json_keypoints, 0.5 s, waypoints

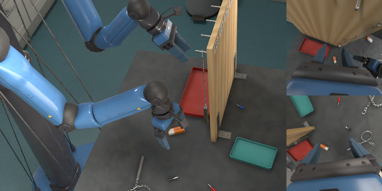R 531 -88 182, 13 7 -99, -29 -95 -11, 94. L 518 140 334, 63 0 -78, 16 -98 13, 50. Camera 894 -938 1476, -30 58 -76, 94 31 -14
{"right": {"points": [515.2, -96.5, 300.6, 547.7, -34.0, 188.0, 515.0, -142.5, 175.9]}, "left": {"points": [443.0, 139.5, 427.3, 523.7, 105.4, 338.3, 512.6, 173.9, 329.4]}}

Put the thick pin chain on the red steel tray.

{"right": {"points": [515.4, -96.5, 300.5, 547.9, -33.9, 187.9, 515.2, -142.4, 175.8]}, "left": {"points": [451.8, 71.7, 464.7, 546.7, 36.2, 391.6, 547.1, 106.2, 391.6]}}
